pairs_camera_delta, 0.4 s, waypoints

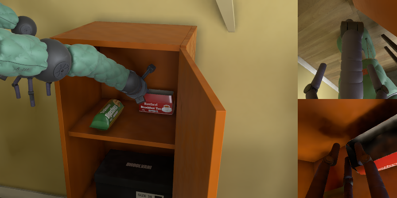R -32 -31 1258, 16 11 98, 98 12 -17, 34. L -396 3 1065, -1 93 38, 97 10 -20, 102. Camera 521, 1 -93 -38

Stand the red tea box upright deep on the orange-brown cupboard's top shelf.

R: position x=+0 y=+0 z=+0 rotation rx=+0.3 ry=-0.1 rz=+0.0 grip=-24 | L: position x=+0 y=+0 z=+0 rotation rx=+0.0 ry=+0.0 rz=+0.0
